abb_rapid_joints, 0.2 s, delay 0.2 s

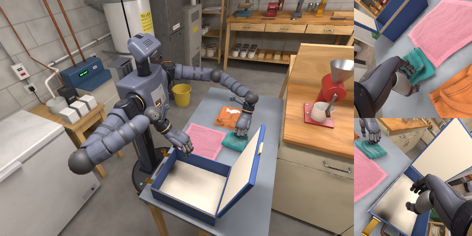R joints 103 84 -82 143 78 -79 54, 390 -269 203, 0 0 -100, 99 11 0, 35, tips 15 22 124, 21 72 125, 4 73 125, -13 73 122, -28 75 110. L joints 79 27 -82 67 107 -74 -62, 592 96 45, 1 12 -99, 14 98 12, 34, tips 15 -23 124, 21 -71 125, 4 -71 125, -13 -72 122, -28 -74 109. Torso joints 613. Base. Camera 659 -750 854, -38 66 -64, 90 43 -9
T_ROB_R: MoveAbsJ [103.4,83.6,-81.9,142.6,78.2,-79.5,54.0], vmax, fine, tool0;
T_ROB_R: g_MoveTo 35.4;
T_ROB_R: Set_thumb [14.8,21.7,124.2];
T_ROB_R: Set_index [20.7,71.7,125.4];
T_ROB_R: Set_middle [4.1,72.6,125.5];
T_ROB_R: Set_ring [-12.6,72.9,121.6];
T_ROB_R: Set_little [-27.5,74.8,109.7];
T_ROB_L: MoveAbsJ [79.4,27.0,-82.4,67.5,106.6,-73.9,-62.2], vmax, fine, tool0;
T_ROB_L: g_MoveTo 33.9;
T_ROB_L: Set_thumb [14.5,-22.5,124.1];
T_ROB_L: Set_index [20.8,-71.4,125.1];
T_ROB_L: Set_middle [4.1,-71.4,124.9];
T_ROB_L: Set_ring [-12.8,-72.0,121.7];
T_ROB_L: Set_little [-27.9,-73.7,109.1];
Set_torso [613.2];
Set_base [0.0,0.0,0.0];

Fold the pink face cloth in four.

T_ROB_R: g_MoveTo 35.5;
T_ROB_R: Set_thumb [15.1,22.3,124.3];
T_ROB_R: Set_index [20.7,71.8,125.4];
T_ROB_R: Set_middle [4.1,72.7,125.5];
T_ROB_R: Set_little [-27.5,75.0,109.7];
T_ROB_L: MoveAbsJ [79.2,28.4,-81.7,67.1,106.9,-74.9,-63.8], vmax, fine, tool0;
T_ROB_L: g_MoveTo 34.9;
T_ROB_L: Set_thumb [14.5,-21.5,124.1];
T_ROB_L: Set_index [20.7,-70.6,125.0];
T_ROB_L: Set_middle [4.1,-72.4,124.9];
T_ROB_L: Set_little [-27.9,-73.9,109.1];
